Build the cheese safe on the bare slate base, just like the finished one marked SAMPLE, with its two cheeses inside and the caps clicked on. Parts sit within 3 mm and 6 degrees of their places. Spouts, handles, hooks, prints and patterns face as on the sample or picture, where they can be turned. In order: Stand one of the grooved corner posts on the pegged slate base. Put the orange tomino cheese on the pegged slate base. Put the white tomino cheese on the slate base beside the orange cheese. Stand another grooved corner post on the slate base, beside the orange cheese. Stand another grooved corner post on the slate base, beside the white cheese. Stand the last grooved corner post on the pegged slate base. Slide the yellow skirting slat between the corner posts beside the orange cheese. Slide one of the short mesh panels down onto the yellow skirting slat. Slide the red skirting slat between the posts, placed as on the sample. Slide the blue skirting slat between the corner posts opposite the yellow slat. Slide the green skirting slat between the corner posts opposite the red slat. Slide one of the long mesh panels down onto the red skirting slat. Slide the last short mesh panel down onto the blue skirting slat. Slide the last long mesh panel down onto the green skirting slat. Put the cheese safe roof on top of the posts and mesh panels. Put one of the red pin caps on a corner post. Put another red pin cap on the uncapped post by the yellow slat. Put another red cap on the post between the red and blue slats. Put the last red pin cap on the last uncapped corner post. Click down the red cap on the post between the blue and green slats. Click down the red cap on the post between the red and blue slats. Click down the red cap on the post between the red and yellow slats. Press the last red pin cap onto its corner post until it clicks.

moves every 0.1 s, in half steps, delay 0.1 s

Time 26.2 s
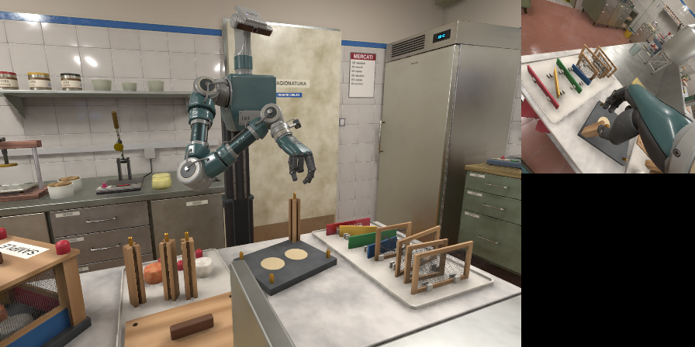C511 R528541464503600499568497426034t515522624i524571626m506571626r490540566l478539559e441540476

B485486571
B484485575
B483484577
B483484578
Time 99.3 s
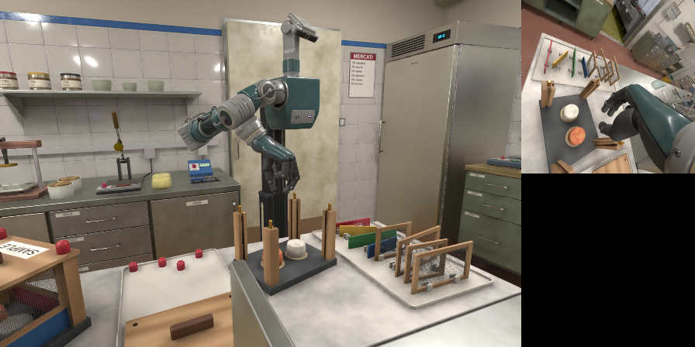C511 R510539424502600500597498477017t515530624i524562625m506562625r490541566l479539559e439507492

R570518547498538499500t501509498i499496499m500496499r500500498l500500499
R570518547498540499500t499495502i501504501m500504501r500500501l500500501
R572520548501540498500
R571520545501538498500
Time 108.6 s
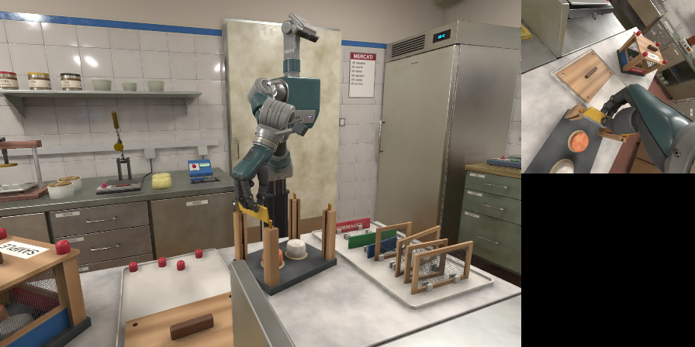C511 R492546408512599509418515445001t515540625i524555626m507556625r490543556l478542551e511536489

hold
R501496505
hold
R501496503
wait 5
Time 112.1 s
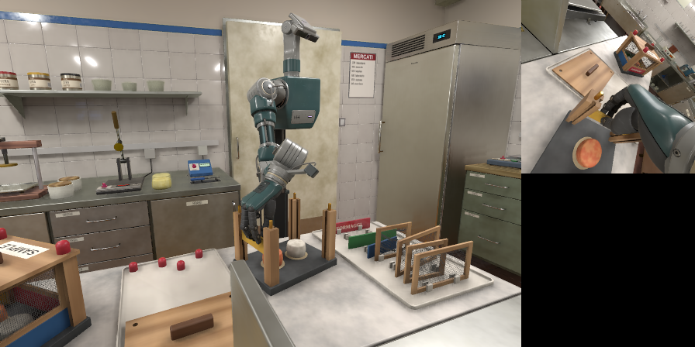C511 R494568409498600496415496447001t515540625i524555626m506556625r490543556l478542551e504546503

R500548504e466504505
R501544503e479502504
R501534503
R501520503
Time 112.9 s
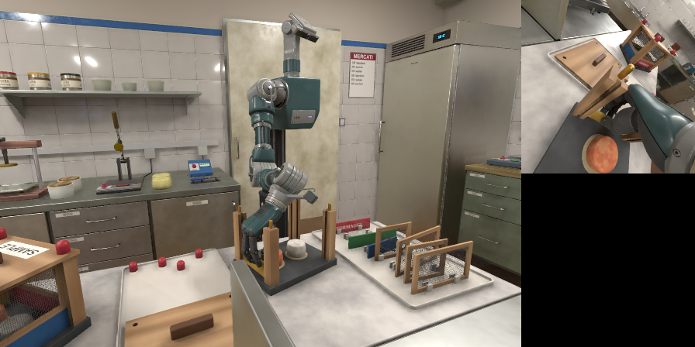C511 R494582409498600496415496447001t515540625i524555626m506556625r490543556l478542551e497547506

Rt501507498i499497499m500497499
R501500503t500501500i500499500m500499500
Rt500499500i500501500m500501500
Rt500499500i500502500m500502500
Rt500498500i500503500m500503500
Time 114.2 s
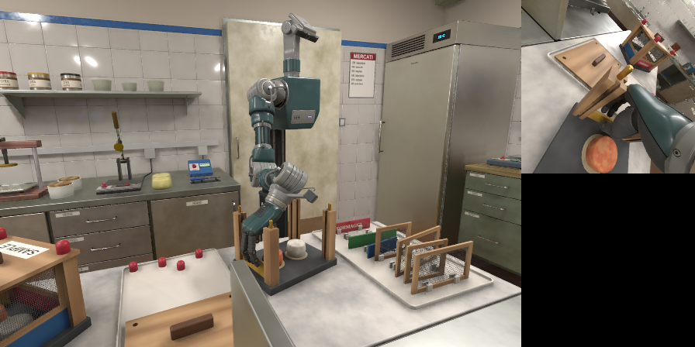C511 R494581409498600496415496447013t515533624i524561625m506561625r490541562l478540556e498547505

R528454535500492500500r500500502
R543456556500482500500l501500502e480512533
R554462573500472500500r500499501e460514543
R562468579502464501500r500499501e466516549
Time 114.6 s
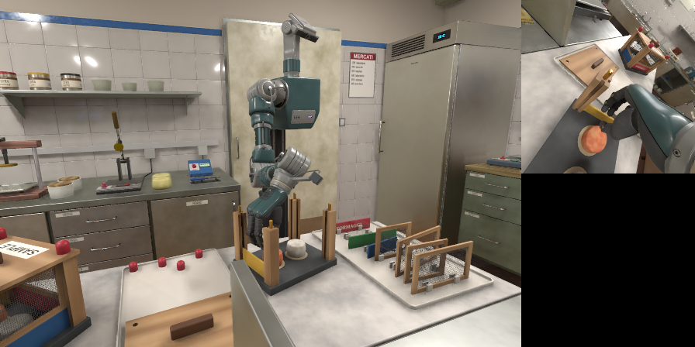C511 R499571416499600496419496441016t514532624i524562625m506562625r490541565l478540558e496549510

R567474578502462501500l500499501e482516550
R574478575500462500500e478510540
R577480570500462500500e472504530
R581480563500460500500l501500500e476500516
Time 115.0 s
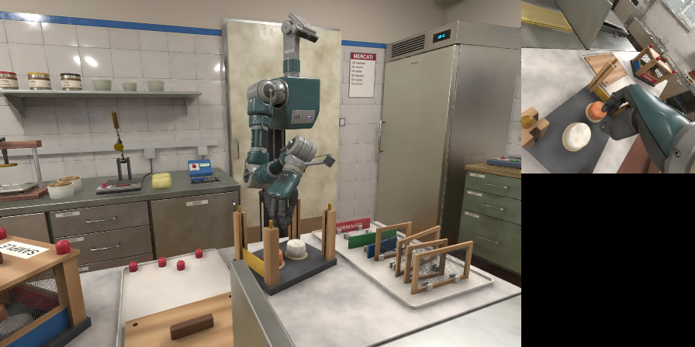C511 R513565432499600495438496422016t514531624i524562625m506562625r490540566l478539560e490552520

R587482557500460500500e490502508
R593484547502462501500e509502501
R598484536502462501500e524500491
R601484522501462498500e530498481
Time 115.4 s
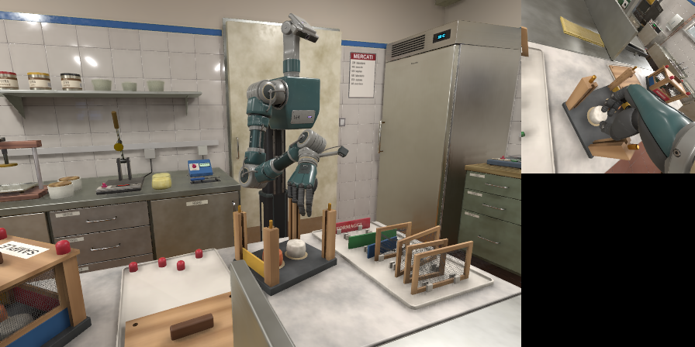C511 R532561444499600495463495407016t514531624i524562625m506562625r490540566l479539560e489552522

R603486508501462498500e527494463
R602488494500462500500e521484442
R600490486500460500500e525482440
R600494478500460500500e536482449
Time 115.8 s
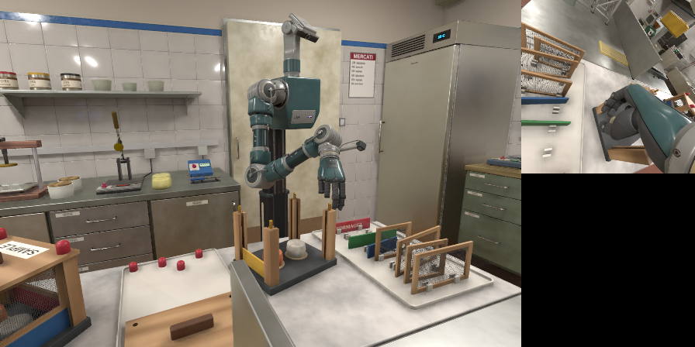C511 R554559446500600495491495401016t514531624i524562625m506562625r490540566l479539560e495551515

R599496471498462499500
R598500466499464497500
R594506464499466497500e530468439
R581516467498474499500e523468443
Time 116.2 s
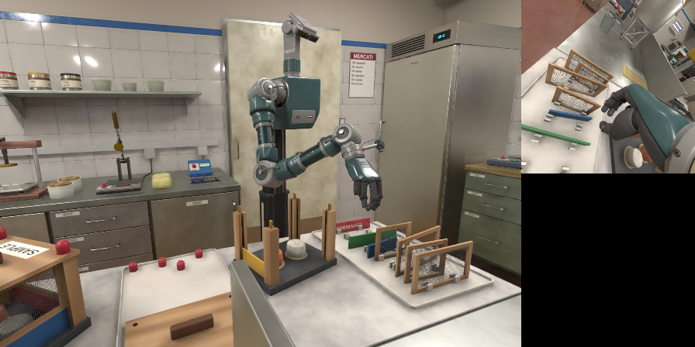C511 R575558440501600495520495402016t514531624i524562625m506562625r490540566l479539560e504546504

R560524471498484499500
R536526487501492498500
R515524498
R503514502
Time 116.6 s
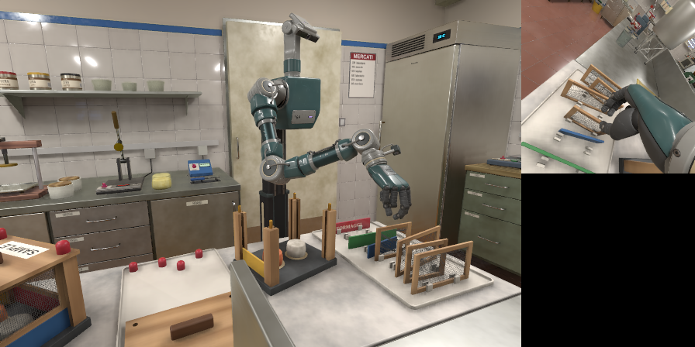C511 R589563434502600496533496406016t514531624i524562625m506562625r490540566l479539560e509542496

hold
hold
hold
hold
R500500500
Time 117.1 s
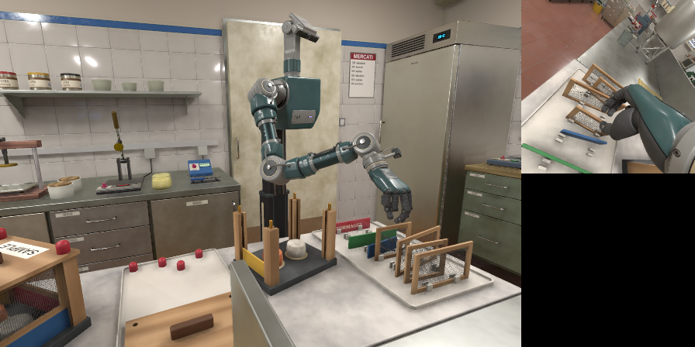C511 R589564433503600496533495406016t514531624i524562625m506562625r490540566l479539560e509542497

hold
hold
hold
R500508504498500499500
R500520504496500500500
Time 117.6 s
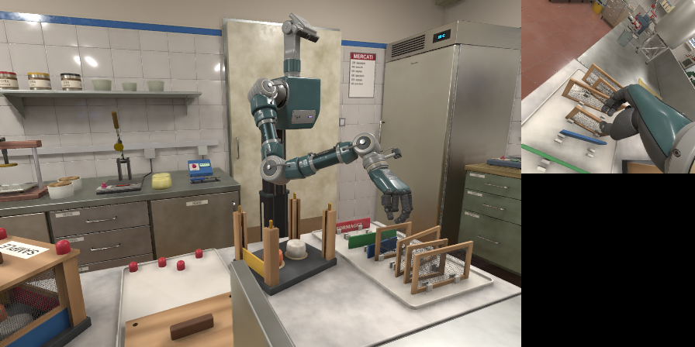C511 R589565433503600496533495406016t514531624i524562625m506562625r490540566l479539560e509542497

R500526504
R501524503
R502518504
R501512503
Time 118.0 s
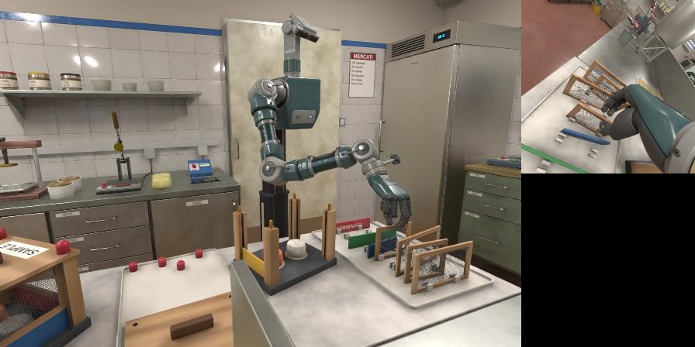C511 R589570433503600494533494406016t514531624i524562625m506562625r490540566l479539560e508543499

hold
R501500503
Rt501503500i500498500m500497500
Rt501505500i500495500m500495500
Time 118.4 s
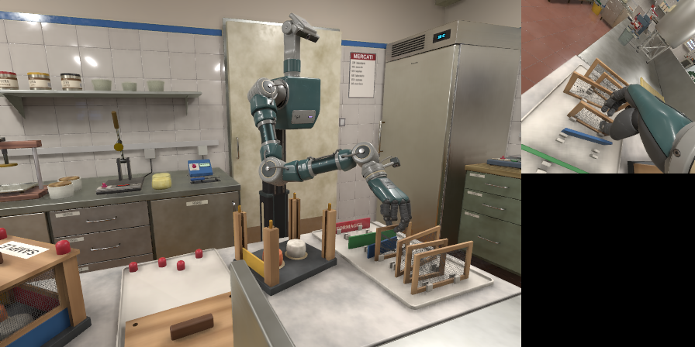C511 R589571433503600494533494406016t514532624i524562625m506562625r490540566l479539560e508543499

Rt500505500m500495500
Rt500505500i500495500m500495500
Rt500505500i500495500m500495500
Rt500505500i500495500m500495500
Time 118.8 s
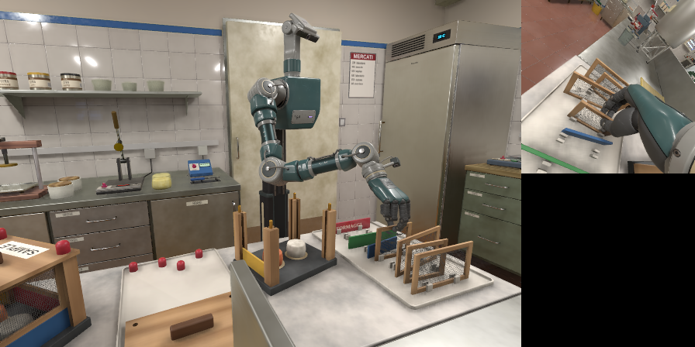C511 R589571433503600494533494406005t515537625i524557625m506556626r490540566l479539560e508543499

Rt500500499i500494500m500500499
Rt500505498i499498499m500498498l500500499
R501498503t501507498r500500497l500500498
R501486503t501508498m500497499l500500497
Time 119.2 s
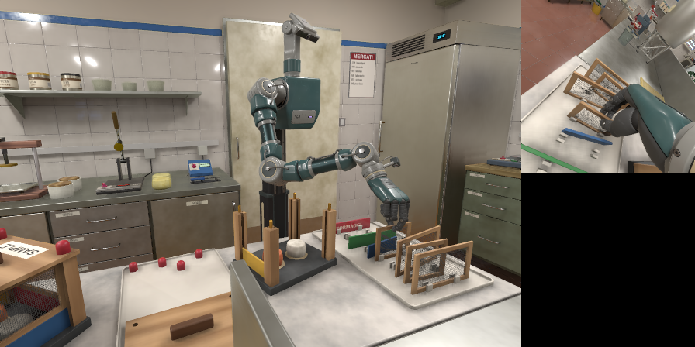C511 R589571433503600494533494406003t515537625i524554626m507555625r490540566l479539559e508543499

R501470503i499498499r500500497
R501458503r500501498l501501498
R501452503
R501460503
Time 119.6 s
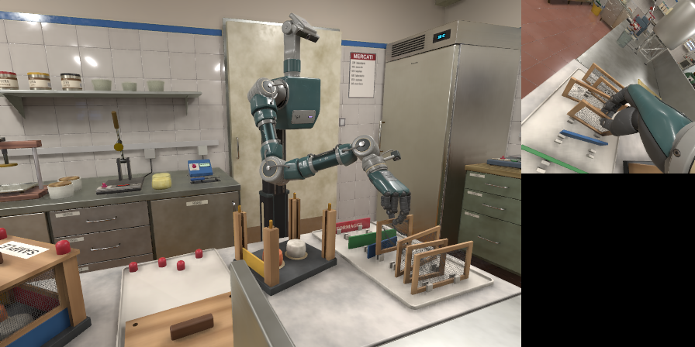C511 R589565433503600494533493406002t515538625i524556626m507555625r490541562l479540556e509543498

R501474503
R501486503
hold
hold
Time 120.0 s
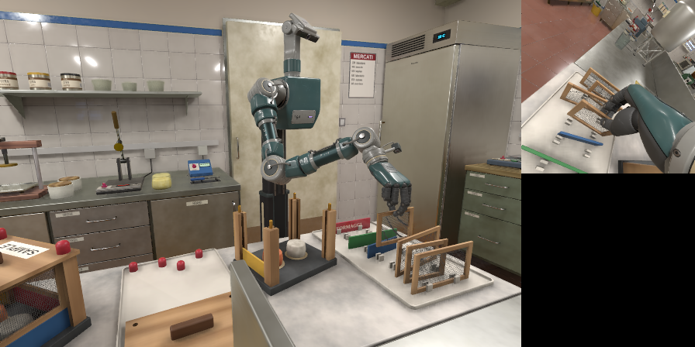C511 R589560433503600494533493406002t515538625i524556626m507555625r490541562l479540556e510541496

hold
R501482503
R499462502500496500500
R497440501502488501500
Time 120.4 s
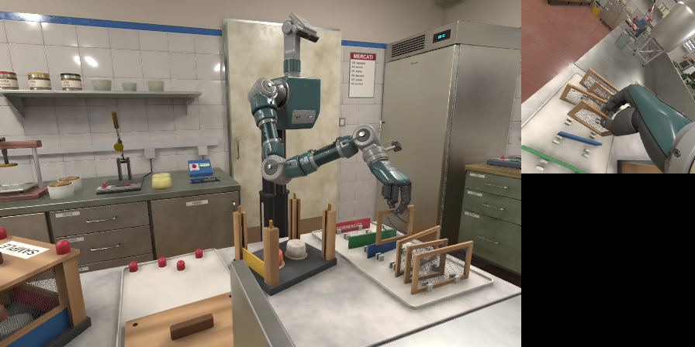C511 R590557433503600494534493406002t515538625i524556626m507555625r490541562l479540556e510541496

R490426501503480502500e495474462
R485420498505472503500e487468455
R480426498507466504500
R473430498507464504500
